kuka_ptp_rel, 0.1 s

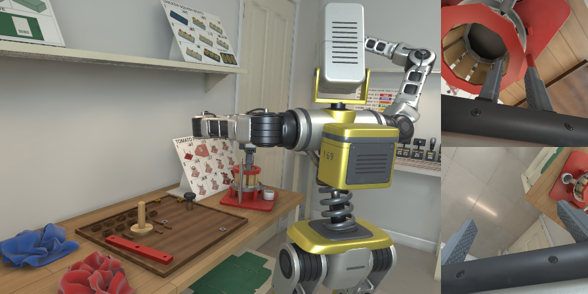R joints -22 142 53 83 -42 108 -144, 378 -244 518, 0 0 -100, 0 100 0, 110. L joints 83 28 -84 88 -96 92 -45, 484 107 171, 0 0 -100, -97 25 0, 30. Torso joints 465. Base. Camera -788 583 522, 95 -26 -20, -26 -97 4

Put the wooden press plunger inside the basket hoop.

L: PTP_REL {A1 1.87, A2 -0.12, A3 1.09, A4 -0.21, A5 1.55, A6 2.02, A7 -0.01}
L: GRIP(44.2)
